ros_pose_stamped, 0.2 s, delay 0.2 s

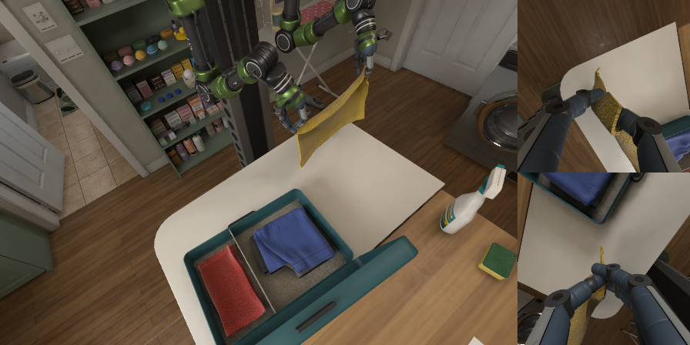R 429 -136 317, 12 0 -99, -86 -50 -10, 0, tips 0 -2 144, 12 -6 144, -12 3 147. L 408 239 318, 17 3 -98, 85 -50 14, 5, tips 0 3 144, 12 -8 148, -12 -31 147. Base. Camera 872 -524 895, -53 27 -81, 60 79 -13
right_pose: {position: {x: 0.4290, y: -0.1359, z: 0.3174}, orientation: {x: -0.864, y: 0.499, z: -0.052, w: 0.029}}
right_gripper: {position: 0.0000}
right_thumb: {thumb_x: 0.0000, thumb_y: -0.0019, thumb_z: 0.1435}
right_index: {index_x: 0.0115, index_y: -0.0065, index_z: 0.1435}
right_middle: {middle_x: -0.0115, middle_y: 0.0034, middle_z: 0.1473}
left_pose: {position: {x: 0.4083, y: 0.2390, z: 0.3178}, orientation: {x: 0.863, y: 0.497, z: 0.081, w: 0.032}}
left_gripper: {position: 0.0046}
left_thumb: {thumb_x: 0.0000, thumb_y: 0.0025, thumb_z: 0.1443}
left_index: {index_x: 0.0115, index_y: -0.0076, index_z: 0.1479}
left_middle: {middle_x: -0.0115, middle_y: -0.0307, middle_z: 0.1466}
base: {forward: 0.0000, left: 0.0000, turn_left: 0.000}

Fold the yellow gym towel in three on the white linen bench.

right_pose: {position: {x: 0.4288, y: -0.1360, z: 0.3176}, orientation: {x: -0.864, y: 0.499, z: -0.052, w: 0.028}}
right_thumb: {thumb_x: 0.0000, thumb_y: 0.0269, thumb_z: 0.1224}
right_index: {index_x: 0.0115, index_y: -0.0249, index_z: 0.1311}
right_middle: {middle_x: -0.0115, middle_y: -0.0258, middle_z: 0.1296}
left_pose: {position: {x: 0.4085, y: 0.2390, z: 0.3176}, orientation: {x: 0.863, y: 0.497, z: 0.081, w: 0.032}}
left_gripper: {position: 0.0000}
left_thumb: {thumb_x: 0.0000, thumb_y: -0.0248, thumb_z: 0.1256}
left_index: {index_x: 0.0115, index_y: 0.0234, index_z: 0.1301}
left_middle: {middle_x: -0.0115, middle_y: -0.0311, middle_z: 0.1472}
